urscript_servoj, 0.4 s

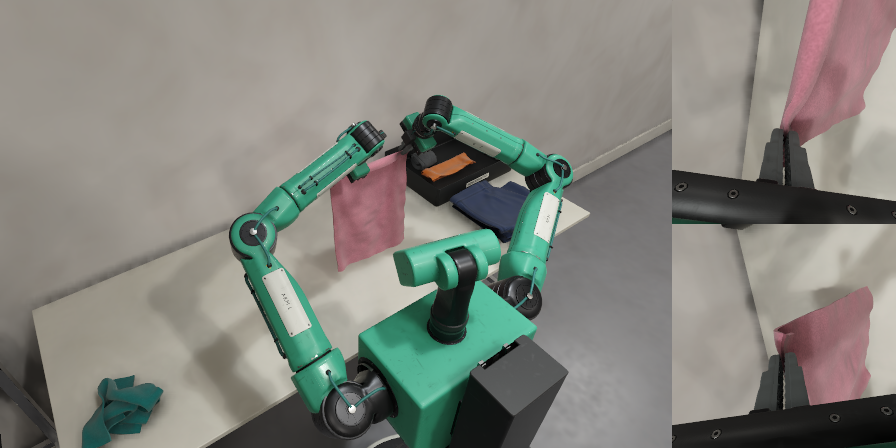R joints 126 58 -88 102 -89 93 -46, 596 -344 1270, 57 1 -82, -82 0 -57, 4. L joints 122 3 -82 79 85 -97 -13, 596 -109 1274, 58 1 -82, -82 -1 -58, 4. Torso joints 574. Base. Camera -335 492 2039, 64 -40 -65, -55 -83 -3
servoj([2.1941, 1.0093, -1.5345, 1.7732, -1.5523, 1.6162, -0.8071]) # right
rq_move(246) # right
servoj([2.1226, 0.0494, -1.4345, 1.3799, 1.4811, -1.6893, -0.2350]) # left
rq_move(246) # left
set_torso([0.574])
set_base([0.000, 0.000, 0.0000])

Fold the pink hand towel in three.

servoj([2.1961, 1.0182, -1.5338, 1.7776, -1.5526, 1.6186, -0.8100]) # right
rq_move(242) # right
servoj([2.1247, 0.0431, -1.4347, 1.3758, 1.4823, -1.6927, -0.2340]) # left
rq_move(255) # left
set_base([0.000, 0.001, 0.0004])
